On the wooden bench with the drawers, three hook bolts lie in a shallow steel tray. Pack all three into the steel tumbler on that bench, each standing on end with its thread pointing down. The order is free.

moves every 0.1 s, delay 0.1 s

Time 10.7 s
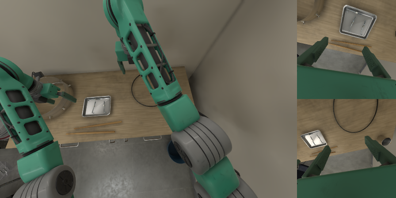C569 R485601326500600500600500508104e531566248 L388626295500600500600500508104e429590215

hold
B499500498
B496501491
B492503482
B488505473
B484506464
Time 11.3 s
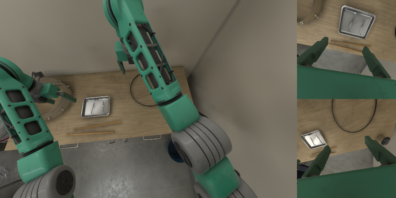C569 R485601326500600500600500508104e531566247 L388626295500600500600500508104e429590215

B481507455
B477508447
B474510440
B472511434
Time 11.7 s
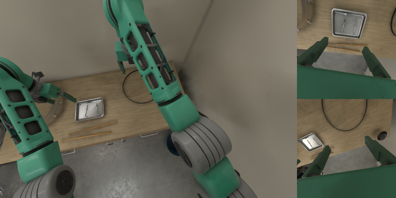C569 R485601326500600500600500508104e532566246 L388626295500600500600500508104e429590215

B469512428
B467513424
B465514419
B464515415
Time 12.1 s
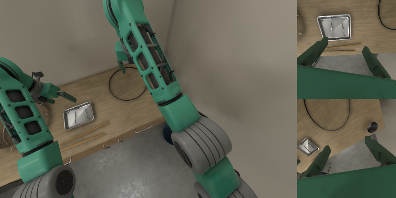C569 R485601326500600500600500508104e531566247 L388626295500600500600500508104e429590215

B463515413
B463515413
B464515415
B464515415
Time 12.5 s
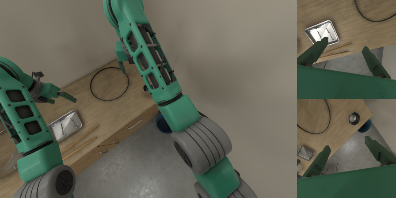C569 R485601325500600500600500508104e531566248 L388626295500600500600500508104e429590215

B465515418
B466514421
B468513425
B470512430
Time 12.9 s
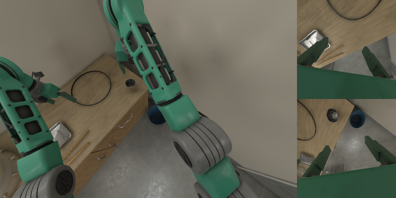C569 R485601325500600500600500508104e531566248 L388626295500600500600500508104e429590215

B472511435
B475509443
B479508450
B482507457
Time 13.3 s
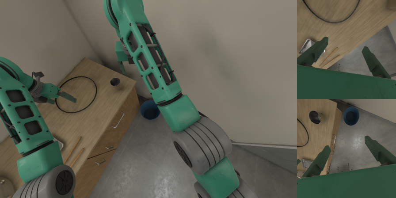C569 R485601325500600500600500508104e531566248 L388626295500600500600500508104e429590215

B485505466
B489504475
B493502484
hold
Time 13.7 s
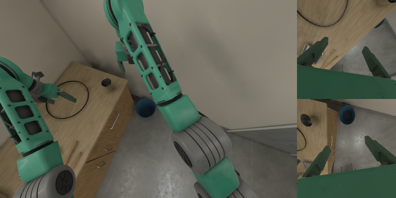C569 R485601325500600500600500508104e531566248 L388626295500600500600500508104e429590215

hold
hold
hold
hold
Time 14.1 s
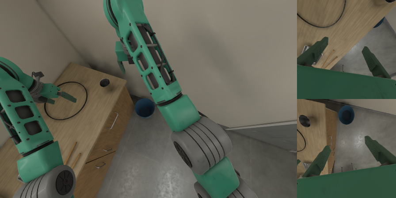C569 R485601326500600500600500508104e531566248 L388626295500600500600500508104e429590215

hold
L498501499
L494503497499500502500
L487507493499500503500
L479511488498500505500
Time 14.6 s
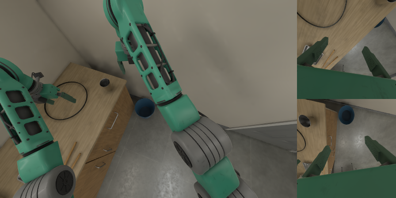C569 R485601325500600500600500508104e531566248 L387626295499600500600501508104e429590214

L471515483497500507500
L465519478496500509500
L460521473495499511500
L454523467494500512500
